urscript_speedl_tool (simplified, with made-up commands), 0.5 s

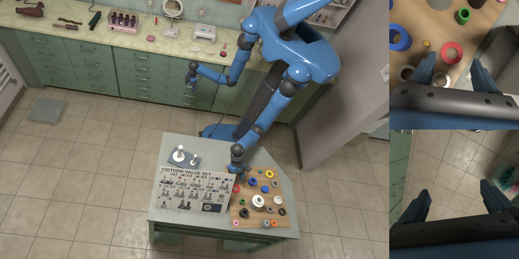R 172 1450 1373, 0 100 0, 50 0 -87, 94. L 457 1361 550, 18 85 -50, -89 -7 -45, 66. Base. Camera 2287, 12 83 55, 99 -15 0

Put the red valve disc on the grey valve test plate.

right: speedl(in_tool([0.000, 0.000, 0.000, 0.00, 0.00, 0.00]), a=5)
right: rq_move(0)
left: speedl(in_tool([0.044, 0.001, 0.035, 0.03, 0.19, 0.18]), a=5)
left: rq_move(76)
set_base([0.000, 0.000, 0.000])
